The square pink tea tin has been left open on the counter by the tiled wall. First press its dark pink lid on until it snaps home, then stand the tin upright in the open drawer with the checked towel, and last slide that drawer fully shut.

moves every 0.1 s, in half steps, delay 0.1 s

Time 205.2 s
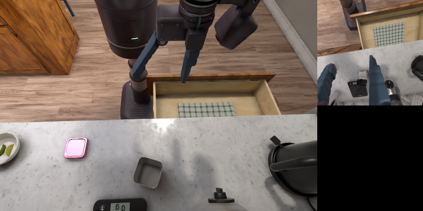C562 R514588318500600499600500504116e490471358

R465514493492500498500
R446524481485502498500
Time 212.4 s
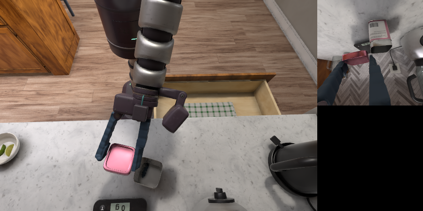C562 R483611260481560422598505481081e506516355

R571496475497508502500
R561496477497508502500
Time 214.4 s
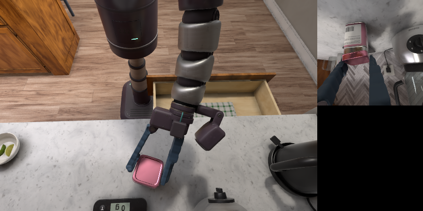C562 R499616252474557422596507473081e514520344

R494502501501500497500
R497506502501500494500
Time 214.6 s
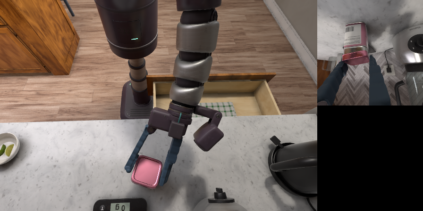C562 R498616252475557422596507474081e513520344

R498508501505500492500
R499506503508500486500
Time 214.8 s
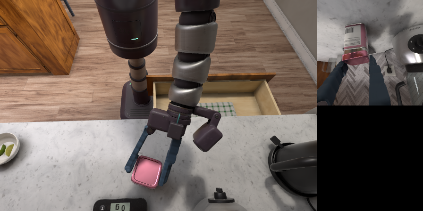C562 R498618252476558423596505473081e513521344

R499504503510500482500
R498502504511500484500
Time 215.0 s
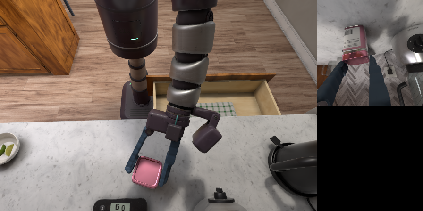C562 R498619252479562424596500473081e511520343

R497500502509500488500
hold
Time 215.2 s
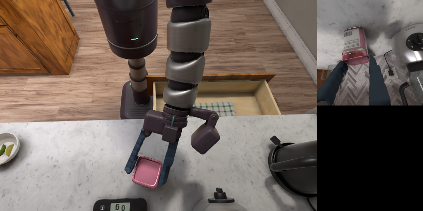C562 R498619252482566427596496473081e508518341

R499498503
R499496503
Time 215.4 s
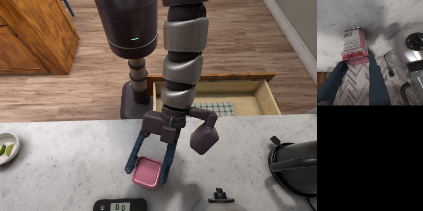C562 R498619252483567427596495473081e506517341

hold
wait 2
R496496505
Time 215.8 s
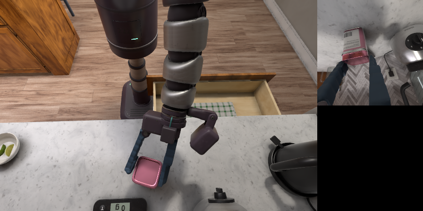C562 R498619252483567427596495473081e506516341

hold
hold
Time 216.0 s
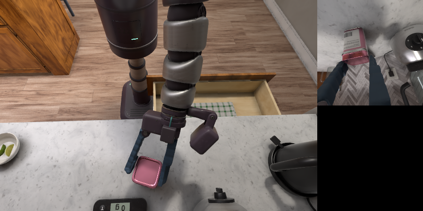C562 R498619252483567427596495473081e506516341

hold
R499502503
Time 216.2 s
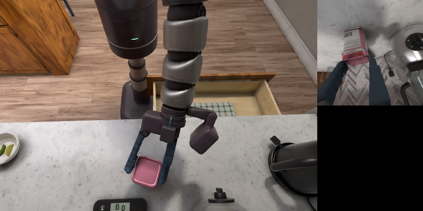C562 R498619252483567427596495473081e506516341

R498508504
R498512504
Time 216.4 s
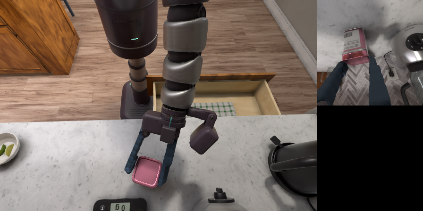C562 R498620252483567427596495473081e506517341

R498516504
R498516504
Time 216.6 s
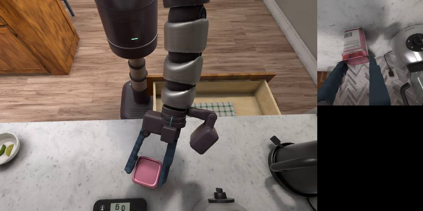C562 R498620252483566427596495473081e506517341

R498514504
R498504504
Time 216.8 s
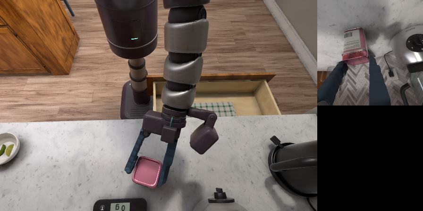C562 R498620252483566427596496473081e507518341

R498492504
R498480504
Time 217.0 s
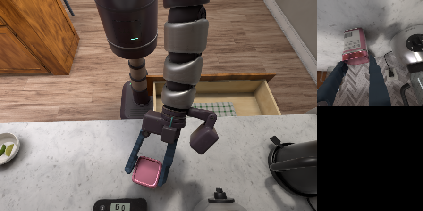C562 R498620252483567427596495473081e506518341

R498466504
R497464502
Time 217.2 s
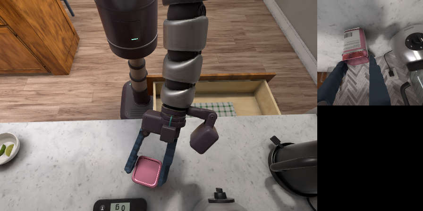C562 R498618252484567427596494473081e506516341

R498468501
R500478500
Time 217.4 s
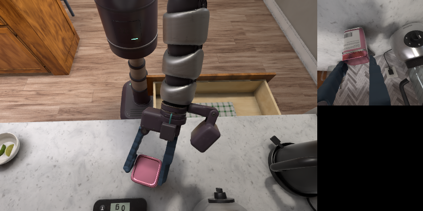C562 R498615252484567428596494473081e505513342

hold
hold
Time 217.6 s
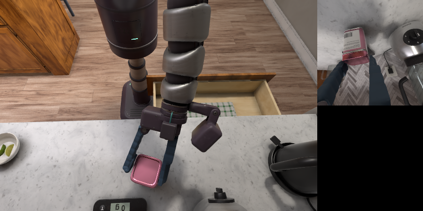C562 R498613252483567428596494473081e505511342

hold
hold
